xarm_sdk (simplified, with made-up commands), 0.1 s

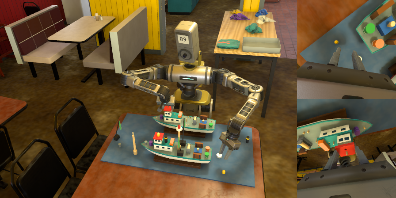R 310 -101 192, -50 1 -87, 0 -100 0, 51. L 580 274 102, 20 -25 -95, -76 -65 1, 36. Base. Camera 1723 229 1212, -80 -26 -55, -27 96 -6
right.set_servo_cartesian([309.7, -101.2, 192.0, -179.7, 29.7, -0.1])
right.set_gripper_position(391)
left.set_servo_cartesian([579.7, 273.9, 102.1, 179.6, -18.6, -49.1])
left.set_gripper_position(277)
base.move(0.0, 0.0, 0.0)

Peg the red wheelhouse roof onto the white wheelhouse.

right.set_servo_cartesian([309.8, -101.4, 192.1, -179.7, 29.7, -0.1])
right.set_gripper_position(315)
left.set_servo_cartesian([611.2, 295.1, 74.9, 180.1, -19.8, -46.9])
base.move(-0.1, 0.0, 0.0)
